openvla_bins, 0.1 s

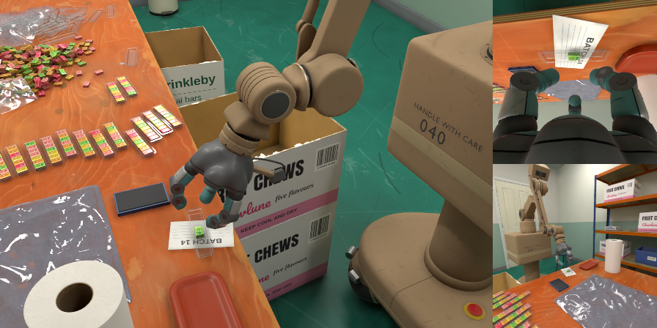R -74 66 775, -47 78 41, -21 36 -91, 49, tips 0 -36 120, 30 17 120, -30 17 120. Camera 596, -1 -79 -61

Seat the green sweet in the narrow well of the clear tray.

132 119 123 128 128 128 96 128 128 128 128 128 128 128 128 128
